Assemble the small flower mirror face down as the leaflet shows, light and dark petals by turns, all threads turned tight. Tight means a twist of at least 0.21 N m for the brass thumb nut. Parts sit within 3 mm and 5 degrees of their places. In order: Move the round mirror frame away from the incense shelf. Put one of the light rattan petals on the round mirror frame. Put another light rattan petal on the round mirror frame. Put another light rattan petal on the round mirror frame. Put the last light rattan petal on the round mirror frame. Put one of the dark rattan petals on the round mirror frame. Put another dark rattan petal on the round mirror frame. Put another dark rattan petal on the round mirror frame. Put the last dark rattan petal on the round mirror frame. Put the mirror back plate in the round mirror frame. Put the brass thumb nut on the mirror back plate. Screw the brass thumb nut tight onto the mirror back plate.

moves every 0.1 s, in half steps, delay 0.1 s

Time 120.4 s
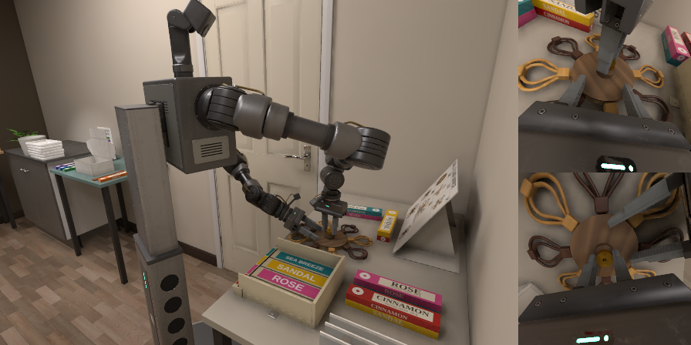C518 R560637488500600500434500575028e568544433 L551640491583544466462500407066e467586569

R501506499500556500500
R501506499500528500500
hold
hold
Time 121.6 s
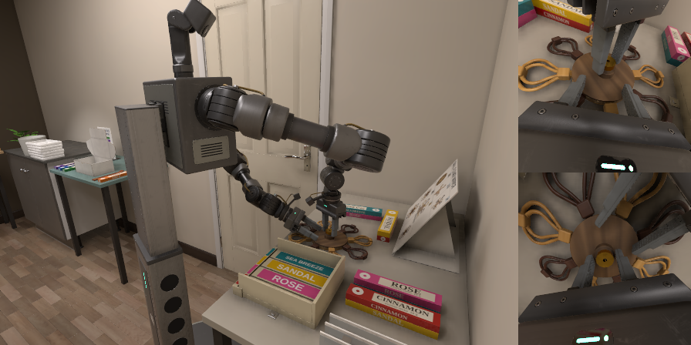C518 R560637487500600500446500584038e568546432 L552640491583544466462500407066e467586569

R501498501500378500500
R500502500500378500500
R501502501500376500500e506484508
R501500501500376500500
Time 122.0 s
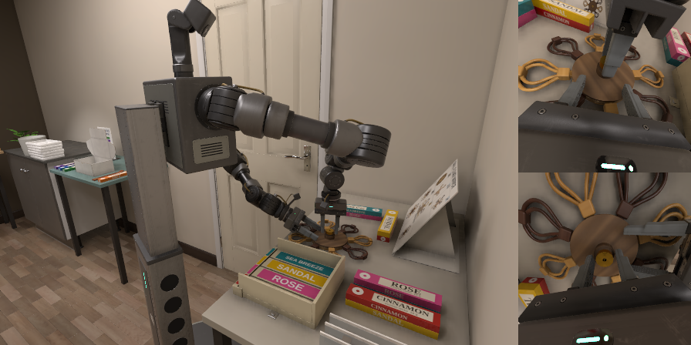C518 R560637487500600500401500516038e569543433 L552640491583544466462500407066e467586569

R503500500500376500500
R501500499500376500500
R501502499500378500500e505482510
R500500500500376500500
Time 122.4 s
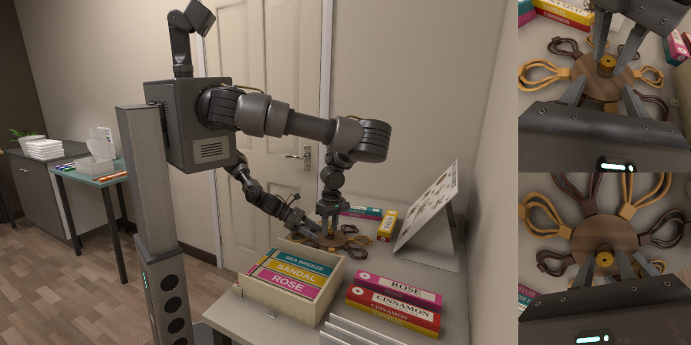C518 R560637487500600500423500436038e570540434 L552640491583544466462500407066e467586569

R501500501500378500500
R501500501500378500500
R501502499500378500500e505482512
R501502499500378500500
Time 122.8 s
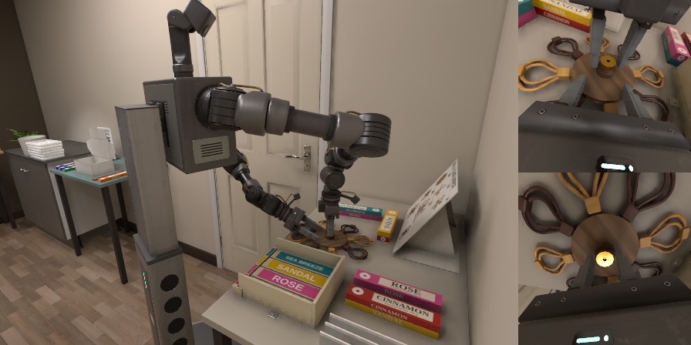C518 R560637488500600500496500400038e571536436 L552640491583544466462500407066e467586569

R501500501500376500500
R501500501500378500500
R500500500500376500500
R501502499501378499500e503480511
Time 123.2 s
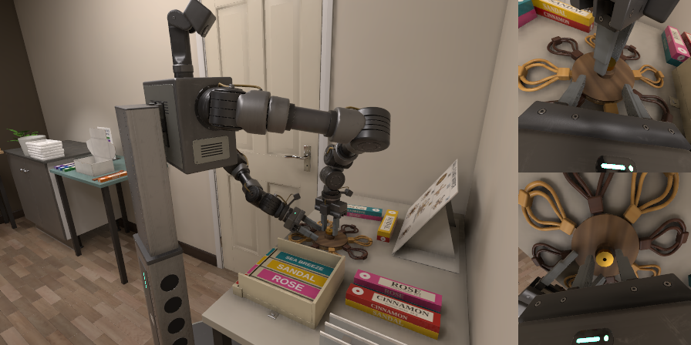C518 R560637487500600499572500431038e572533439 L552640491583544466462500407066e467586569

R503502500501378499500
R503500500500378500500
R501500501499378501500
R500500500500376500500e500498503
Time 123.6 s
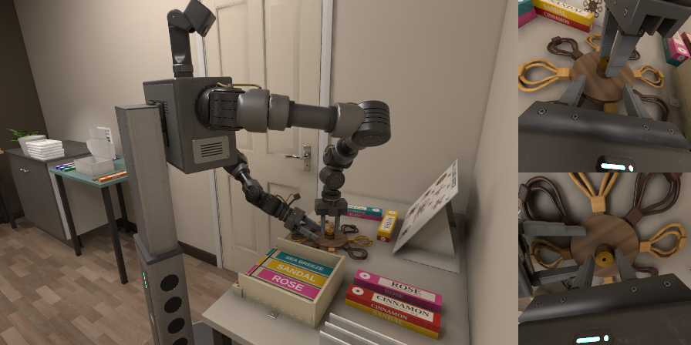C518 R560637488500600500600500508038e572529441 L552640491583544466462500407066e467586569

R500502500500382500500
R501502499500406500500
R503500500500438500480
R501500501500468500500
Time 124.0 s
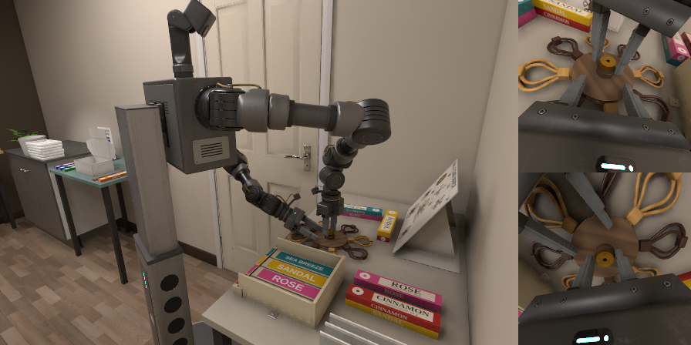C518 R560637487500600500569500572038e573528442 L552640491583544466462500407066e467586569

hold
hold
R500502500501508501500
R500504500501546501500
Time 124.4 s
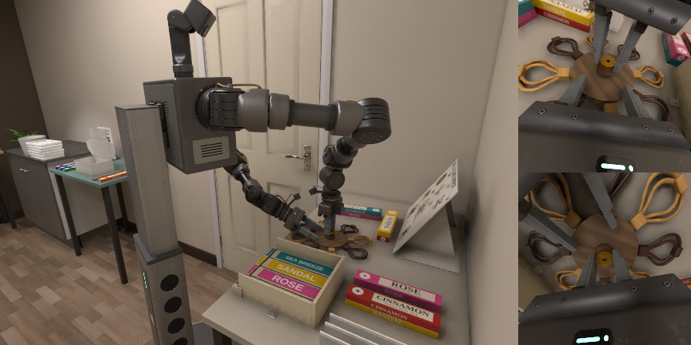C518 R560637488501600500562500578028e573528442 L552640491583544466462500407066e467586569

R500506500499590501500
R500506500499616501500
R500506500500622500500
R500506500501622501500e497518489
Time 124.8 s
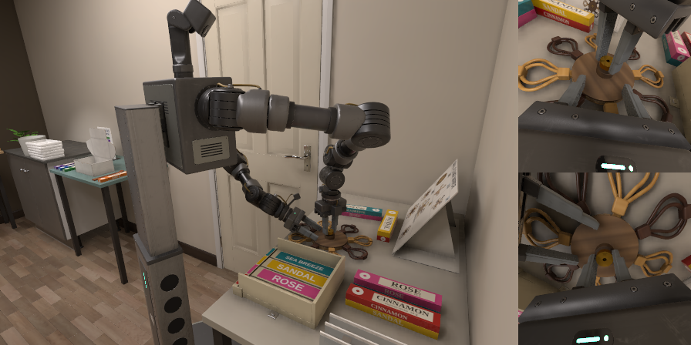C518 R560637487500600500596500529028e572530441 L551640491583544466462500407066e467586569

R500506500501624501500
R500506500501624501500
R500506500501624501500
R500506500501624501500
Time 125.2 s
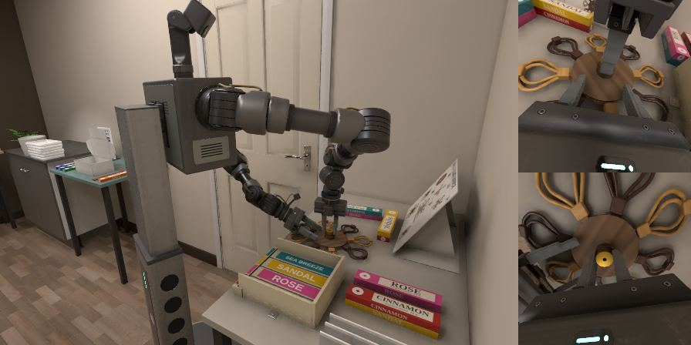C518 R560637488500600500586500449028e572533438 L551640491583544466462500407066e467586569

R500506500500624503500e495516493
R500506500500624503500
R500506500501622501500
R500506500500622500500
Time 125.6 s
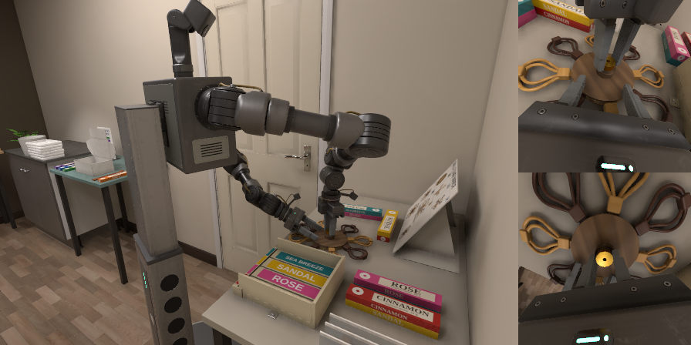C518 R560637488500600500519500402028e571537436 L552640491583544466462500407066e467586569

R501506499501622501500
R501506499501622501500e495516493
R501506499500624500500
R501506499500624500500
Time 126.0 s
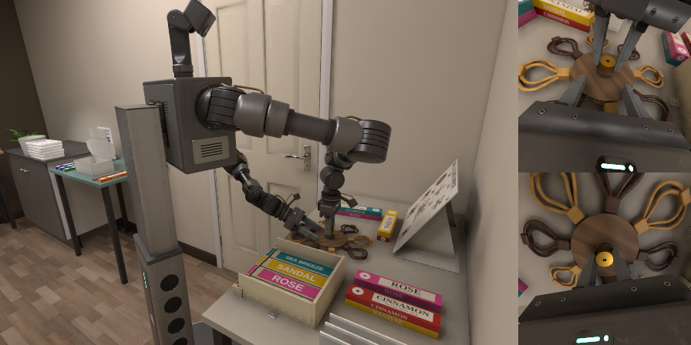C518 R560637488500600500440500420028e570540434 L551640491583544466462500407066e467586569

R501506499500622500500
R501506499500622500500
R501506499501624501500e494514495
R501506499501624501500
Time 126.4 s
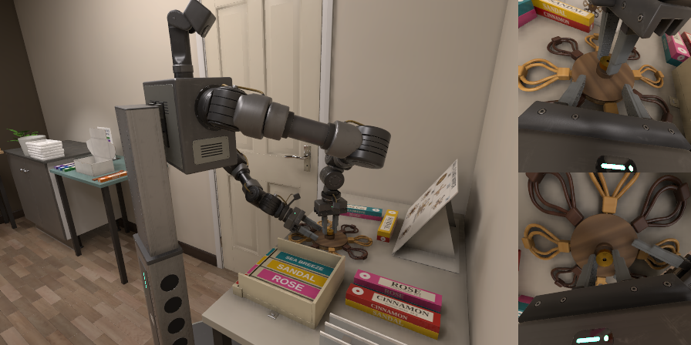C518 R560637488500600500400500491028e569543433 L551640491583544466462500407066e467586569

R501506499501624501500
R501506499499624501500e500502500
R501506499500620503500
R501506499501600501500e500500500
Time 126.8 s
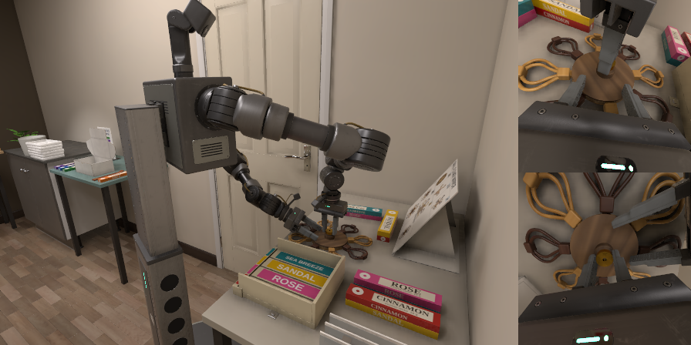C518 R560637488500600500427500568028e568545433 L551640491583544466462500407066e467586569

R500506500500574500500
R501506499500542500500
hold
hold
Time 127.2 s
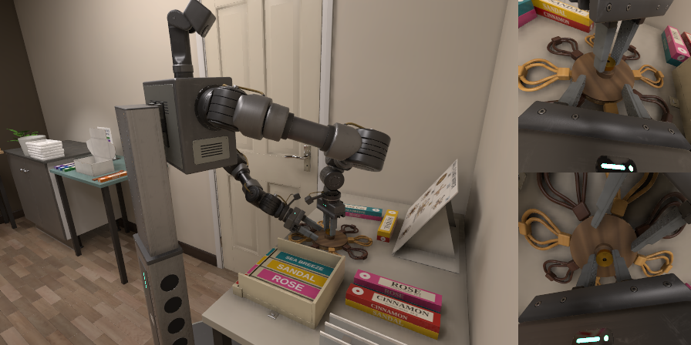C518 R560637488500600500463500593028e568545433 L551640491583544466462500407066e467586569

hold
R501506499500500500510
hold
hold
hold
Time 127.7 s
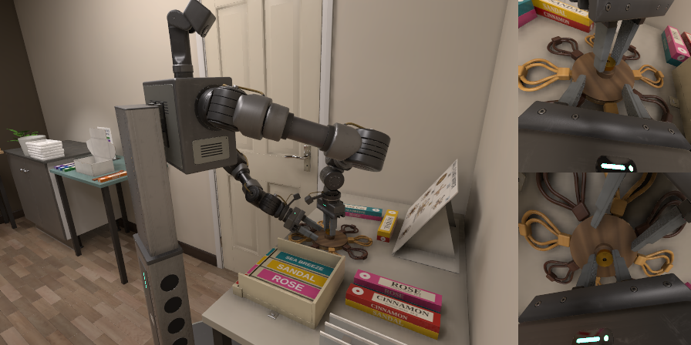C518 R560637487500600500463500593035e568545432 L551640491583544466462500407066e467586569

R501502501
hold
R501500501500476500500
R501498501500430500500 L500514503
R501496501500394500500 L500516503
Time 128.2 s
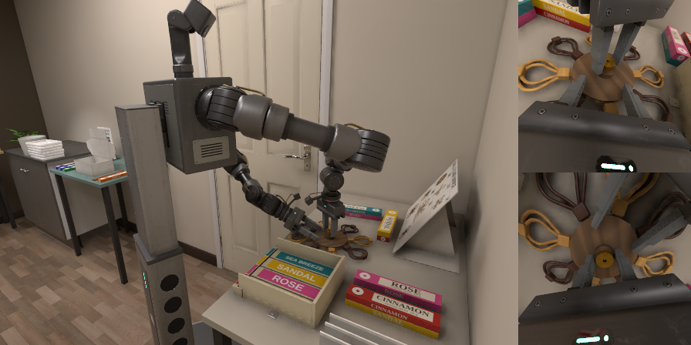C518 R560638487501600500458500591038e568545433 L552640491583544466462500407066e467586569

R501496501500380500500e506480505 L500518503
R501500499499378501500 L500520503502500504500
R501502499499376501500
R503502500500376500500
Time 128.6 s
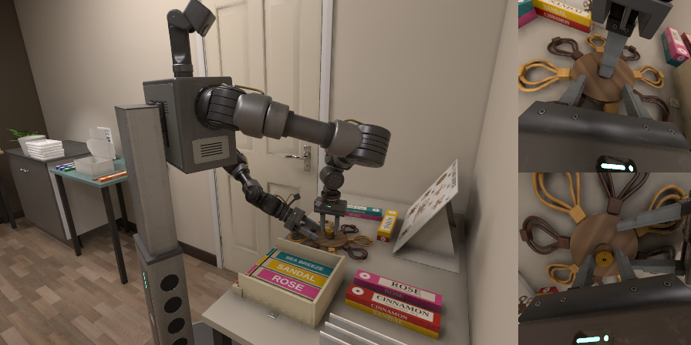C518 R560637488500600500407500537038e569542434 L552640491583543466462500407066e467586568

R503502500500376500500e506484505
R503502500500376500500
R503502500500376500500 L497520503
R503500500500378500500e505484507
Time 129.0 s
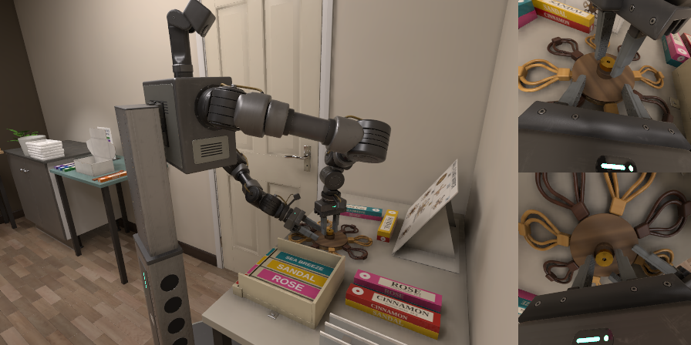C518 R560637488500600500411500454038e570540435 L552640491584543466462500407066e467586569

R503500500500378500500
R501502499500378500500e505480510
R503502500500378500500
R503502500500376500500
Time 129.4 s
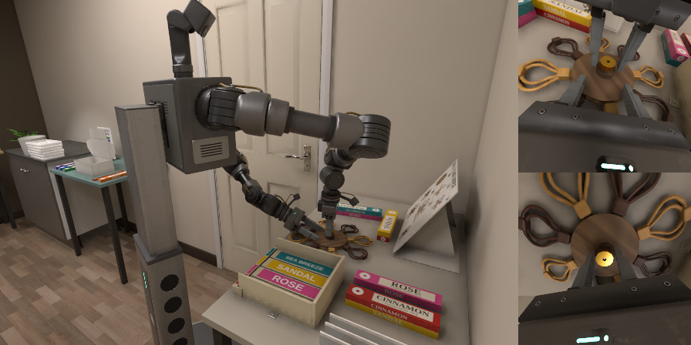C518 R560637487500600500475500403038e571537436 L552640491584543466462500407066e467587569

R501502501500378500500
R500502500500378500500e505480512
R503500500500376500500
R503500500500378500500
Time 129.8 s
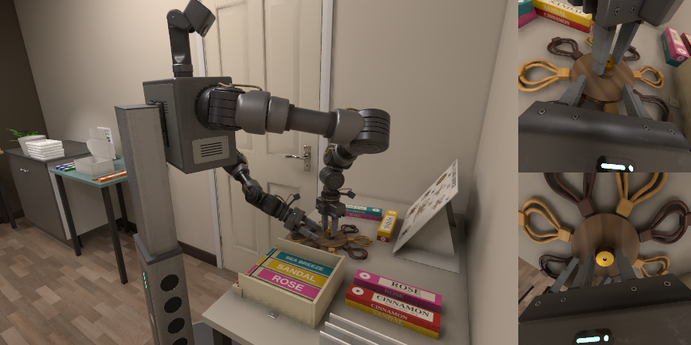C518 R560637488500600500556500417038e572533439 L552640491584543466462500407066e467586568

R503500500500378500500
R501502499500376500500
R503502500500378500500e504480514
R503502500500378500500e502490507
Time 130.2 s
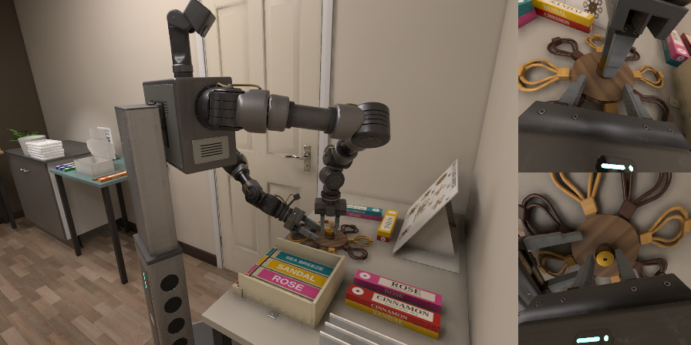C518 R560637487500600500599500488038e572530441 L552640491584543466462500407066e467587569

R503502500500378500500
R503502500499394501500
R503502500499422501500
R503500500500452500480
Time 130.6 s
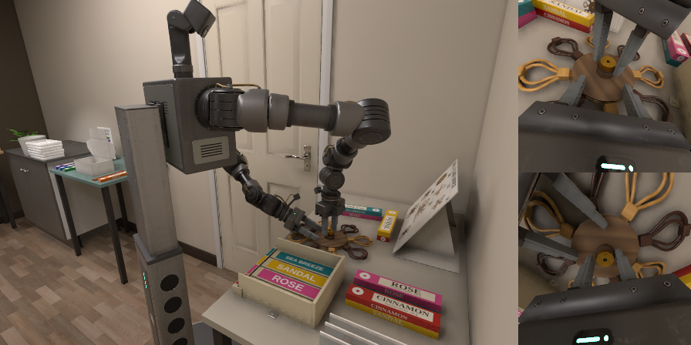C518 R560637487500600500577500563038e573528442 L552640491584543466462500407066e467587569

hold
hold
hold
hold
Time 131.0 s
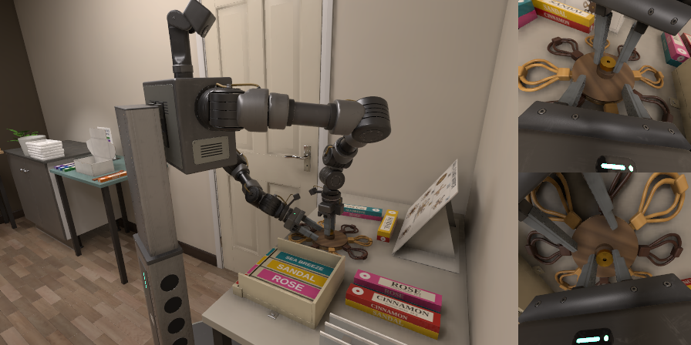C518 R560637488500600500562500578028e573527443 L552640491584543466462500407066e467587569

hold
R503504500499524501500
R503506500499568501500
R503508500500606500500
R501508499501620501500
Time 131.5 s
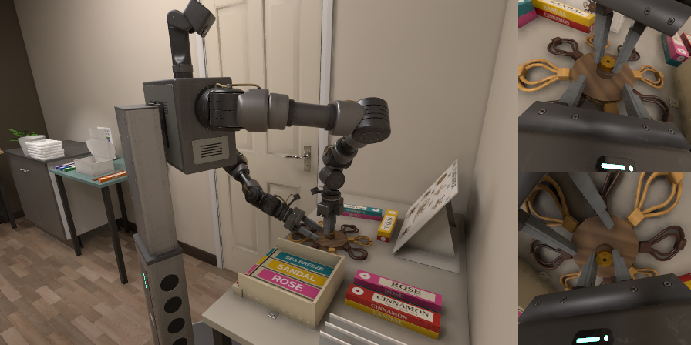C518 R560637488500600500576500565028e573528442 L552640491584543466462500407066e467587569

R501508499501624501500
R501508499501624501500
R501508499499624501500
R501508499499622501500e497516492
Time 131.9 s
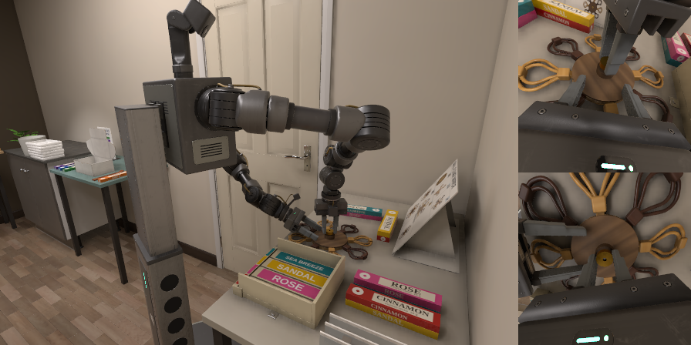C518 R560637488501600500599500488028e572532439 L552640491584543466462500407066e467587569

R500508500500622503500e495518493
R500508500501624501500e495518490
R500508500501622501500e495520490
R500508500501622501500
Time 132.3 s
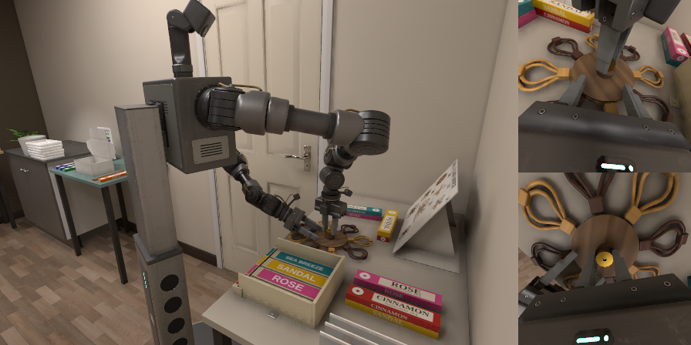C518 R560637487501600500558500418028e571535437 L552640491584543466462500407066e467586568

R500508500500624503500
R500508500501624501500
R500508500501624501500
R500508500501624501500e495516493
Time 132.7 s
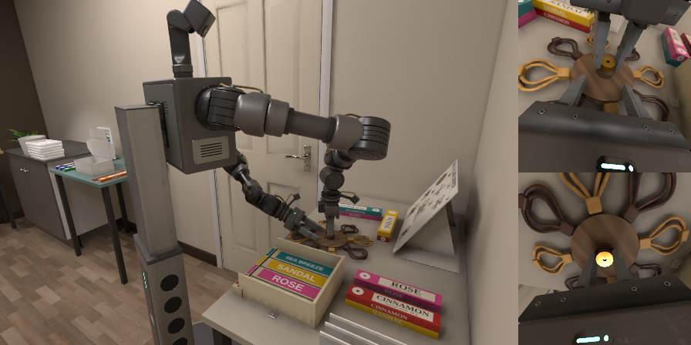C518 R560637487501600500478500402028e570539435 L552640491584543466462500407066e467587569

R500508500501622501500
R501508501501622501500
R501508501501622501500
R501508501501622501500
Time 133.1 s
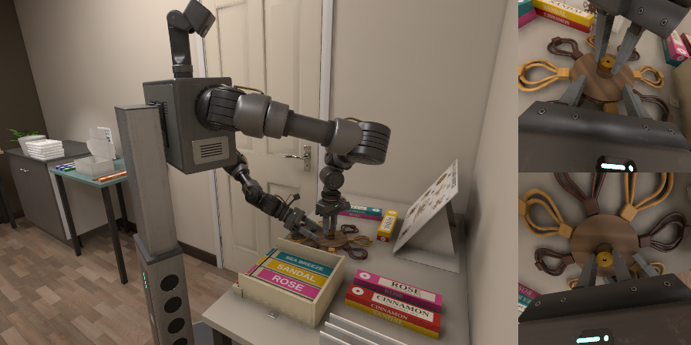C518 R560637487501600499413500451028e569542434 L552640491584543466462500407066e467587569

R501508501501624501500e494514492
R501508501501624501500e495512493
R501508501501622501500
R501508501501624501500
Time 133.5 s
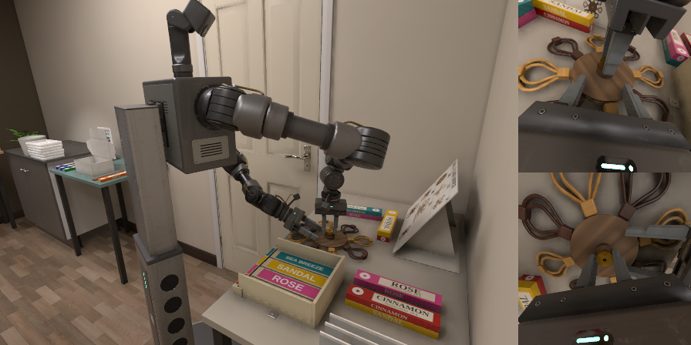C518 R560637487500600500405501531028e568544433 L552640491584543466462500407066e467586568

R501508501501610501500
R501508501501590501500
R501506501501560501500
hold
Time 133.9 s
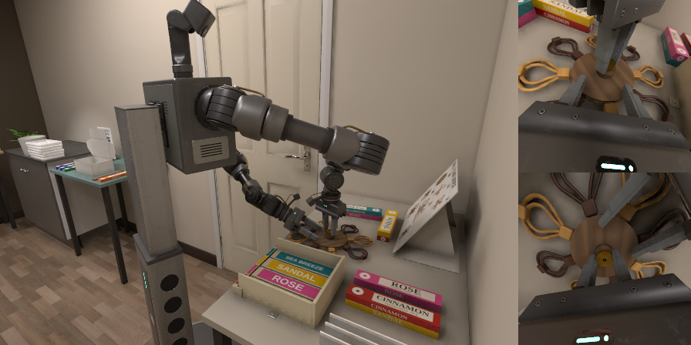C518 R560637487500600500450500587028e567548432 L552640491584543466462500407066e467587569

hold
R501506501500504500500
hold
hold
R501506501500502503517
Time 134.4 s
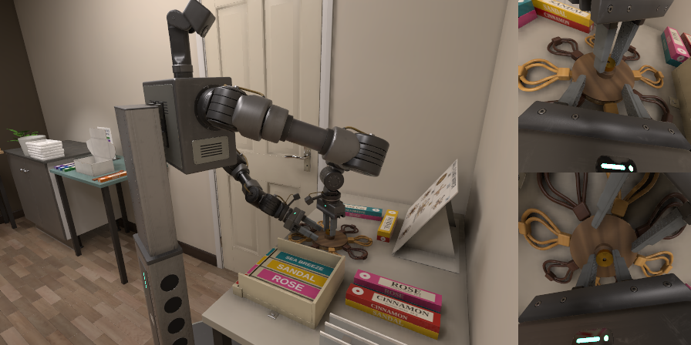C518 R560637487501600500461500592029e567548432 L552640491584543466462500407066e467587569

hold
hold
R503506500500502500500
hold
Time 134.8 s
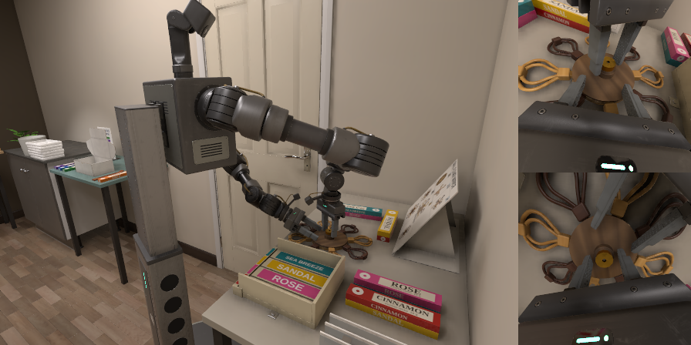C518 R560638488500600500462500592046e567548432 L552640491584543466462500407066e467587569

hold
R501496499e503490503 L499516504
R501474501e513464504 L499502504
R501446501500500500526e520438505 L496484504503500505493
R501422501e524412506 L486458509
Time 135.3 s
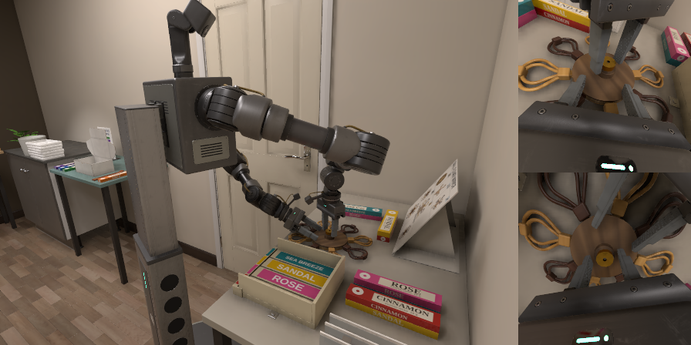C518 R560636487500600500462500593046e568546432 L551640491583544466462500407066e467586569

R500408500500500500540e523394507 L472434513500500500508
R497402500500500500533e518392510 L454432518
R497406500499500501531e508428500 L446436522500500500534
R499422501e499494486 L446442522
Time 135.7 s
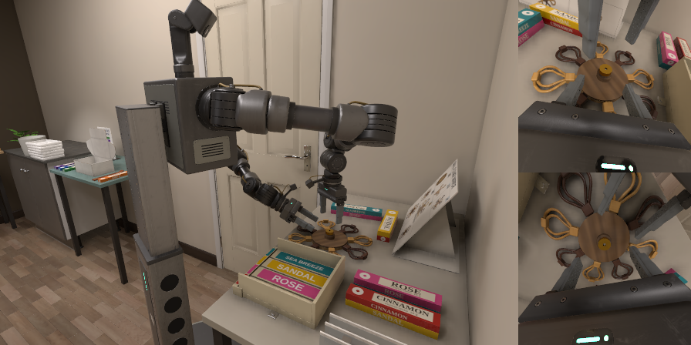C518 R560619488501600501462500593093e572526433 L546629493583545466462500407074e467583578

R504440498e496516483 L452446521500500500523
R507466495e498506487 L457452518
R504486498 L464458516
L472476510
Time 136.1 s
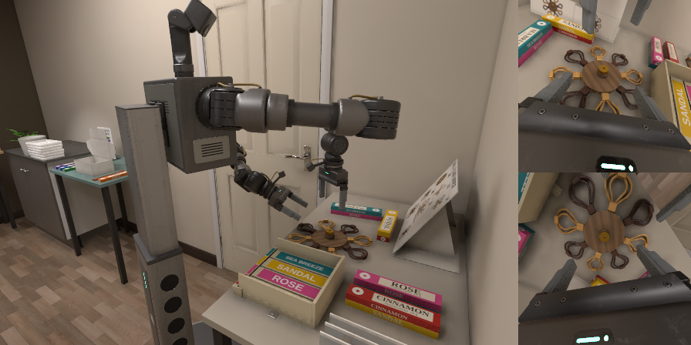C518 R561606487500600500462500593109e572524430 L536618498583545466462500407110e465580587

hold
R500500500 L499500501
hold
hold
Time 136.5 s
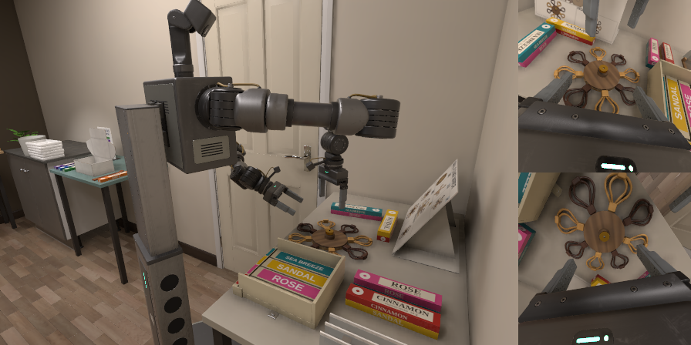C518 R561606488500600500462500593109e572524431 L533615499583545466462500407110e464580589

hold
hold
hold
hold
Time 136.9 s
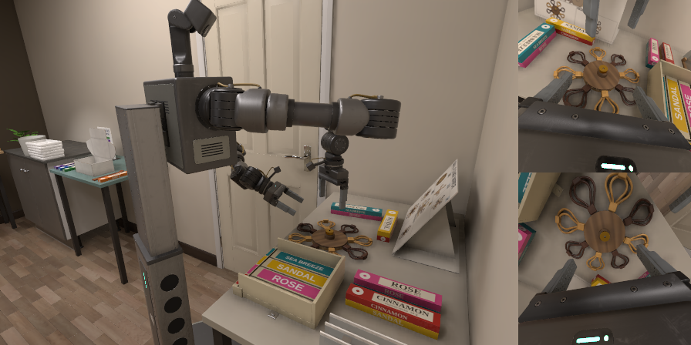C518 R561606487500600500462500593109e572524431 L533615499583545466462500407110e464580589

hold
hold
hold
hold
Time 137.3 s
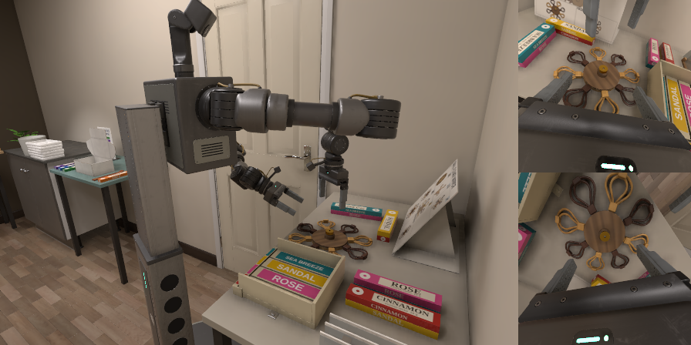C518 R561606487500600500462500593109e572524431 L533615499583545466462500407110e464580589

hold
hold
hold
hold
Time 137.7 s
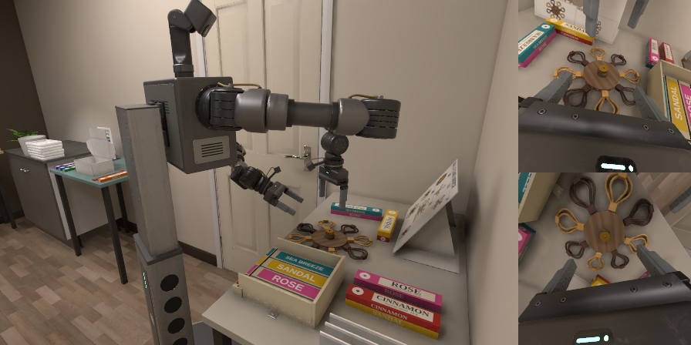C518 R561606487500600500462500593109e572524431 L533615499583545466462500407110e464580589

hold
hold
hold
hold
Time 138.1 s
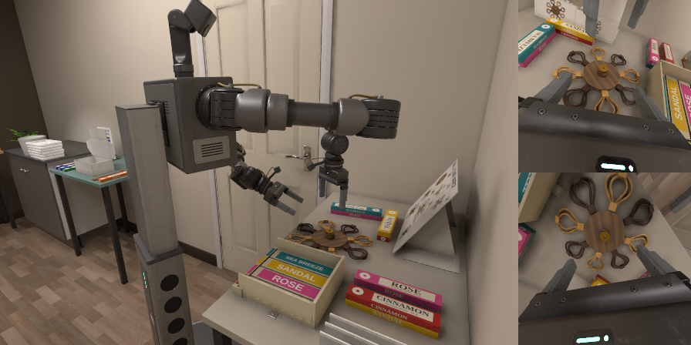C518 R561606487500600500462500593109e572524431 L533615499583545466462500407110e464580589

done
